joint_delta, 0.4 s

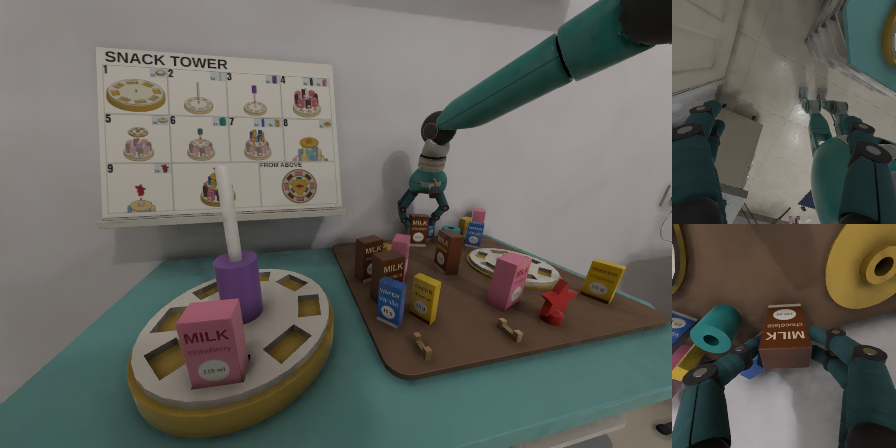R joints 89 82 -102 69 101 -55 -45, 537 -577 83, 20 -17 -97, 64 77 0, 48, tips 0 -32 145, 12 33 147, -12 33 146. L joints 93 103 -52 126 -60 101 -38, 312 325 322, 0 0 -100, 0 -100 0, 126, tips 0 75 145, 12 -74 147, -12 -74 147. Torso joints 469. Base. Head -35 18. Camera 184 -53 264, 78 -54 -31, -57 -82 0

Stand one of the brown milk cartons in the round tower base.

R516510502521489485515479t500517496i500485498m500485498 L500501500501500499499500 B500500500 E501500
